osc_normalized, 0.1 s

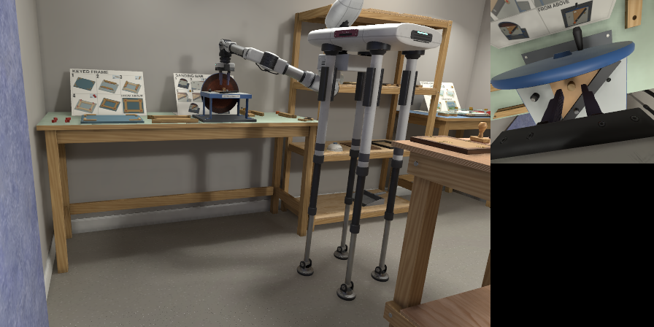R 762 343 1041, 0 0 -100, -27 -96 0, 34. Base. Camera -1113 1621 1111, 76 -60 -25, -61 -79 5

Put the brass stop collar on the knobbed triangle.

[-0.015, -0.082, 0.110, -0.001, 0.000, -0.045, 0.38, 0.000, 0.000, 0.000]
